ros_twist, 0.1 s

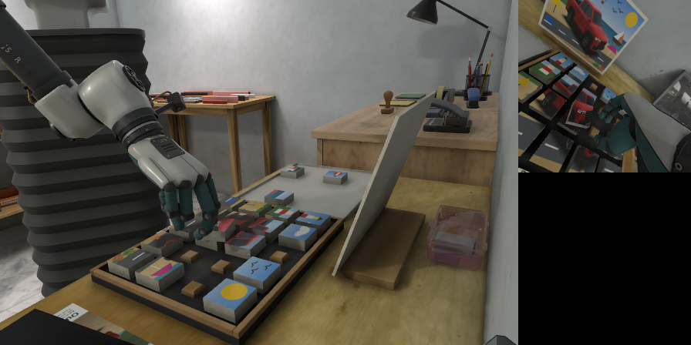R 162 -560 65, 0 0 -100, 64 -77 0, 31, tips 15 23 124, 24 69 125, 6 69 125, -10 40 66, -21 39 60. Base. Camera 120 -1061 292, 28 91 -29, 95 -31 -5

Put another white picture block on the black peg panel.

twist: {linear: {x: -0.005, y: 0.003, z: 0.014}, angular: {x: 0.00, y: 0.00, z: 0.00}}
gripper: {position: 0.030}
thumb: {thumb_x: 0.000, thumb_y: 0.000, thumb_z: 0.000}
index: {index_x: 0.000, index_y: 0.000, index_z: 0.000}
middle: {middle_x: 0.000, middle_y: 0.000, middle_z: 0.000}
ring: {ring_x: 0.000, ring_y: 0.000, ring_z: 0.000}
little: {little_x: 0.000, little_y: 0.000, little_z: 0.000}
cmd_vel: {linear: {x: 0.000, y: 0.000}, angular: {z: 0.00}}
